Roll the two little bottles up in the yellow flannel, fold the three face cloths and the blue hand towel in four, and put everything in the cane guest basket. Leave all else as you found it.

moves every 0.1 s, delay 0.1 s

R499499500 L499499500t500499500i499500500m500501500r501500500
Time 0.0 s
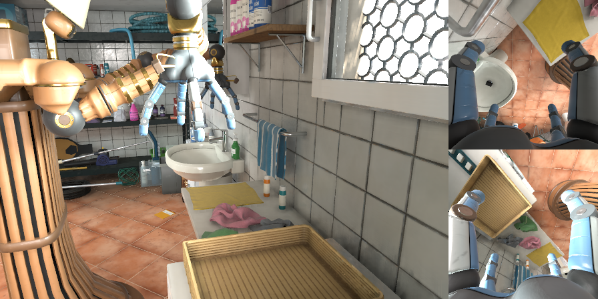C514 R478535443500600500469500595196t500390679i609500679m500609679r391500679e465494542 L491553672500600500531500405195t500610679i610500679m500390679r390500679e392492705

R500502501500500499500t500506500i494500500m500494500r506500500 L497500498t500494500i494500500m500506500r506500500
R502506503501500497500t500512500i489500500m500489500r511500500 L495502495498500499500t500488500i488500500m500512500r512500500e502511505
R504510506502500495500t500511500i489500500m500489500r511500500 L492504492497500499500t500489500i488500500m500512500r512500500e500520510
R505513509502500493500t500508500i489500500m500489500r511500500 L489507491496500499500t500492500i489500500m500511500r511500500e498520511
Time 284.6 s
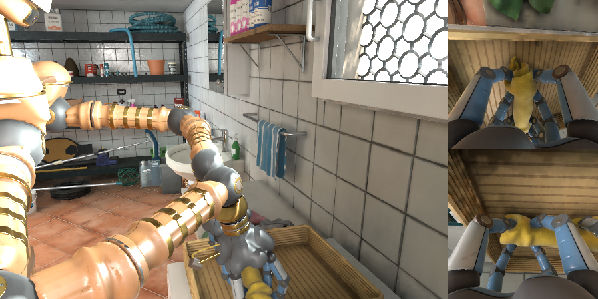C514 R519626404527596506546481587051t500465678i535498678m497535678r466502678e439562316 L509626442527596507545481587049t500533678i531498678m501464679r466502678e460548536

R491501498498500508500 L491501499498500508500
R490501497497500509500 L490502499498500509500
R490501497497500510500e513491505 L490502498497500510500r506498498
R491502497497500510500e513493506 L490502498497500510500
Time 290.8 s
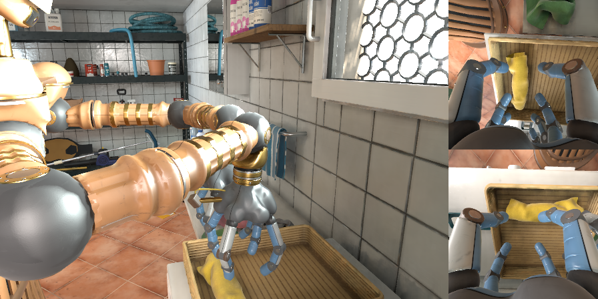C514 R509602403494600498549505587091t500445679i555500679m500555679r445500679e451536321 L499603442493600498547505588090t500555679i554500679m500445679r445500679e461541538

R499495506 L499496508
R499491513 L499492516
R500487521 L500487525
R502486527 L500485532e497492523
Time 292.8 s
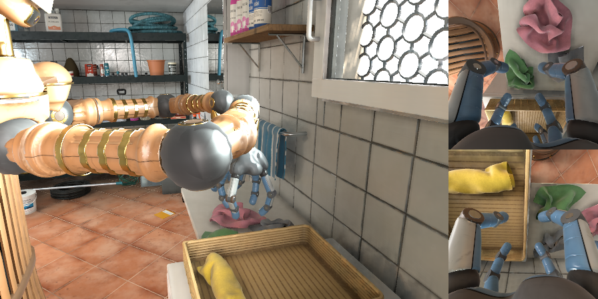C514 R514600467500600499549501587091t500445679i555500679m500555679r445500679e489532367 L498599519500600500549500587090t500555679i554500679m500445679r445500679e434541601

R499500506 L498500507
hold
hold
hold
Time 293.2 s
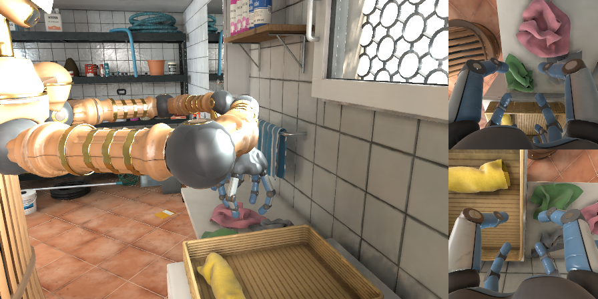C514 R514600469500600499549501587091t500445679i555500679m500555679r445500679e489532368 L497600521500600500549500587090t500555679i554500679m500445679r445500679e433541602

hold
hold
L499500500
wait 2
L499499500
hold
B500501500
B502507500
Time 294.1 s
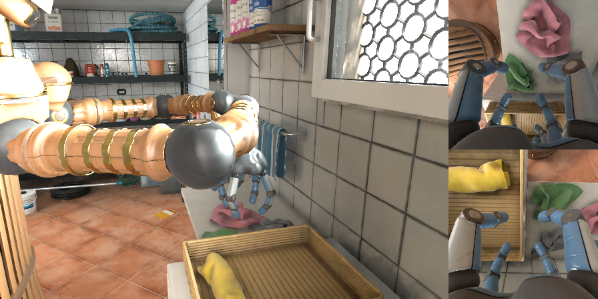C514 R514600469500600499549500587091t500445679i555500679m500555679r445500679e489532368 L498600521500600501549500587090t500555679i554500679m500445679r445500679e433541602

B505518500
B508530499
B511542499
B514551499
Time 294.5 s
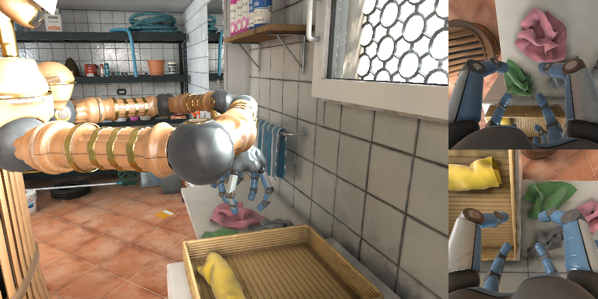C514 R514600481500600500549500587091t500445679i555500679m500555679r445500679e489532381 L497600533500600501549499587090t500555679i554500679m500445679r445500679e432541614

B516557499
B516559499
B516558499
B515555499
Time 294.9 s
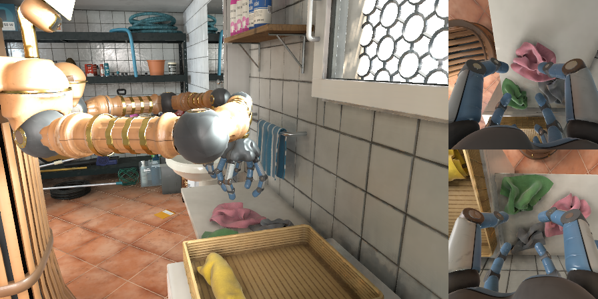C514 R512600508500600499550501587091t500445679i555500679m500555679r445500679e487532406 L496600560500600500550500587090t500555679i554500679m500445679r445500679e432541640

B513550499
B511542499
B508531500
B505518500
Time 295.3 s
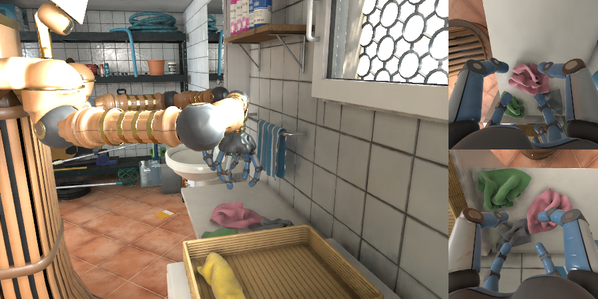C514 R511600527500600499550501587091t500445679i555500679m500555679r445500679e485532425 L495600579500600500550500587090t500555679i554500679m500445679r445500679e431541660

hold
hold
hold
hold
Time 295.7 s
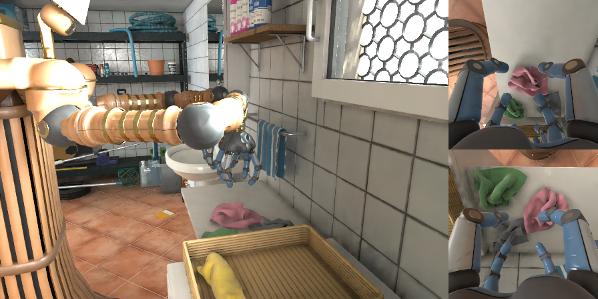C514 R511600527500600499550500587091t500445679i555500679m500555679r445500679e485532427 L495600579500600501550500587090t500555679i554500679m500445679r445500679e431541661

hold
hold
hold
hold
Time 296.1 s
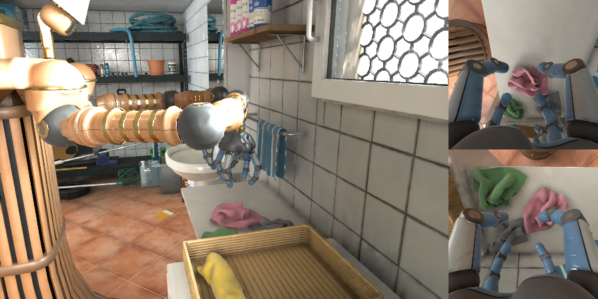C514 R511600528500600499550500587091t500445679i555500679m500555679r445500679e485532427 L495600580500600500550500587090t500555679i554500679m500445679r445500679e431541661

hold
R498499497t500504500i496500500m500496500r503500500 L502505500500502500500t500496500i497500500m500503500r504500500
R497500495t500509500i490500500m500490500r509500500 L506513501500504500500t500490500i491500500m500509500r509500500
R497500492t500512500i488500500m500488500r511500500 L510520500500506500500t500488500i489500500m500511500r512500500
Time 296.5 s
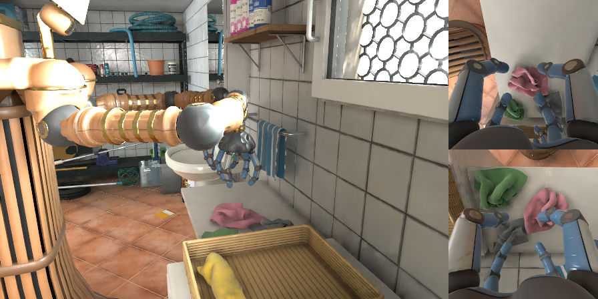C514 R511600527500600499550500587086t500447679i553500679m500553679r447500678e485532426 L496602580499600501552500585086t500553679i553500679m500447679r447500679e431542661

R496500489t500511500i488500500m500489500r511500500 L513524500500508499500t500488500i489500500m500511500r512500500
R495500487t500504499i494500498m500494498r505500499 L514528499500510499500t500487500i488500500m500512500r512500500
R495500486t500514495i480500492m500479492r520500493 L514530498500511499500t500487500i488500500m500512500r512500500e506513491
R495501486t500502500i498500500m500498500r503500500 L513529498500511499500t500487500i488500500m500512500r512500500
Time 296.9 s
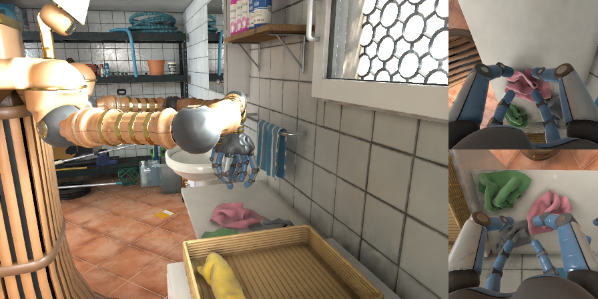C514 R509601521500600500550500587056t500461677i537500676m500537676r461500677e482533420 L503615579499600501564500577051t500534679i537500679m500463679r463500679e434549657

R494501488t500506499i491500498m500492498r509500498 L511528497500511499500t500487500i488500500m500512500r512500500
R494501489t500495503i508500504m500508504r493500504 L507528496500510499500t500487500i488500500m500512500r513500500
R494500489 L505526494499509499500t500494500i487500500m500512500r513500500
R494501488 L504525493t500494500i492500500m500511500r506500500e505513490
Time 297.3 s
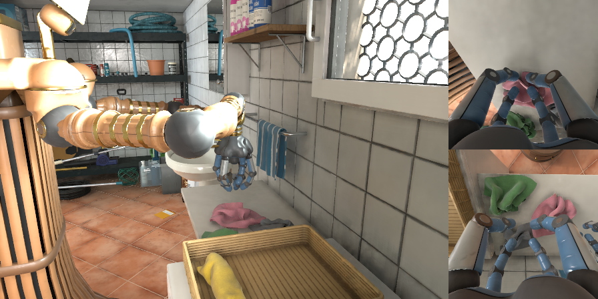C514 R507601515500600500550500587056t500462678i537500678m500537678r462500678e479534415 L507628577499600500576500565022t500519679i523500679m500477679r478500680e436555653

R493501488 L503524492t500497499i494500499m500506499r506500499e505511490
R493501489t500499500 L502523490500500499500t500496498i496500498m500504498r505500498
R493501491e495502491 L503522491t500499500i497500500m500502500r503500500
R494501494e497501495 L502519493r501500500
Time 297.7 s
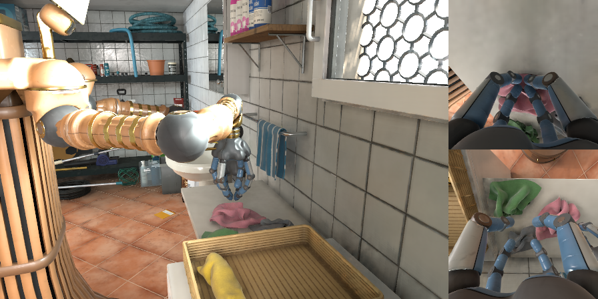C514 R505602510501600500550500587059t500460679i540500679m500539679r460500679e476534410 L509638573500600500576500565012t500515678i517500678m500483678r484500678e438560649

R496501496500500500500e498499497 L500517496
Re500501500 L500514498
L500510499
L499508499
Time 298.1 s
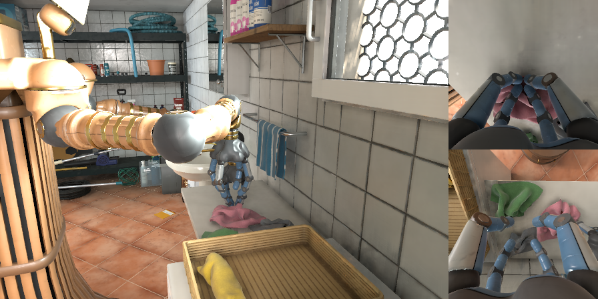C514 R504603509500600500550500587059t500460679i540500679m500539679r460500679e475534409 L510645572500600500576500565012t500516679i516500679m500484679r484500679e438564647

L498506500
L498503500
L499501500
hold
hold
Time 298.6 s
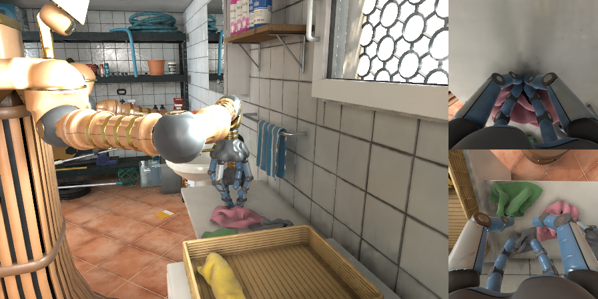C514 R504603509500600500550500587059t500460679i540500679m500539679r460500679e475534409 L510647571500600500576500565011t500516679i516500679m500485679r485500678e438565647

L498501504500499500500m500499500
L497501509500498500500
L495500514500497500500
L494500517500496500500i501500500
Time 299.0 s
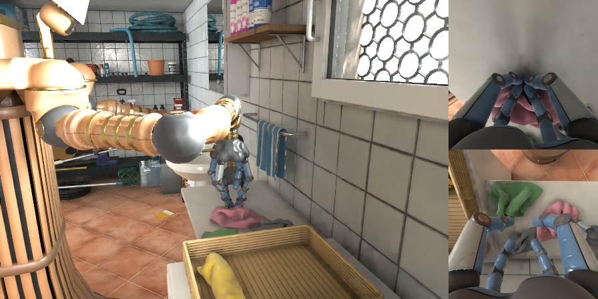C514 R504603509500600500550500587059t500460679i540500679m500539679r460500679e476534409 L509647574500600500575500567011t500516679i515500679m500485679r485500678e436565649

L493500519500495500500r499500501
L493500522500495500500e491499513
L492500523500495500500i501500500
L492500522501495500500
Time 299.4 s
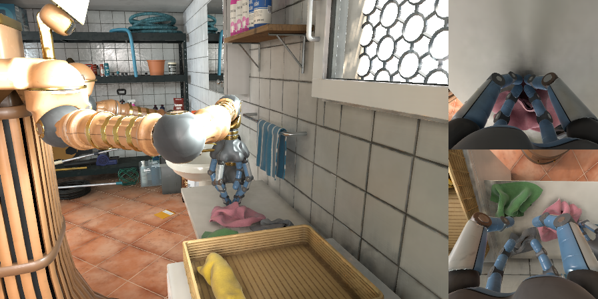C514 R504603509500600500550500587059t500460679i540500679m500539679r460500679e476534409 L507647582500600500570500571012t500516679i515500679m500484679r484500679e433565654

L493501519501495500500
L494501516500496501500
R499499500 L495501513500497501500
L496500509
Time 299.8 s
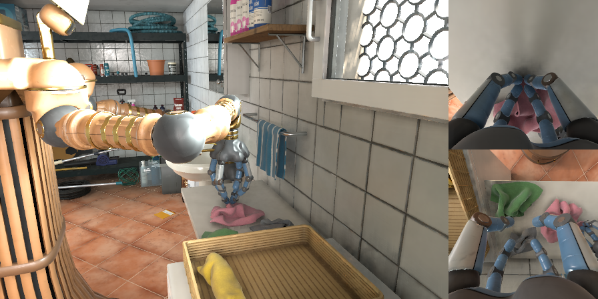C514 R504603509500600500550500587059t500460679i540500679m500539679r460500679e475534409 L505647589500600500565500576012t500516679i516500678m500484679r484500679e428566659

L497500505500499500500
hold
Lr500501500
hold
Lt500503499i503500500m501497500r497501500
L499498501t500508499i508500500m501490500r490501500
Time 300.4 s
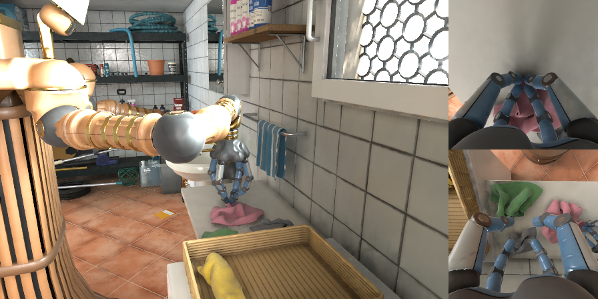C514 R504603509500600500550500587059t500460679i540500679m500539679r460500679e475534409 L504647591500600500564500577012t500516679i516500678m500484679r484500679e427566661

L499496501t500513500i513500501m501483501r483501501
L499493501500501500500t500511501i512500501m500483501r481501501
L499492500500502500500m500492500r492500500
L499492499500502500500t500503500m499499500r499499500
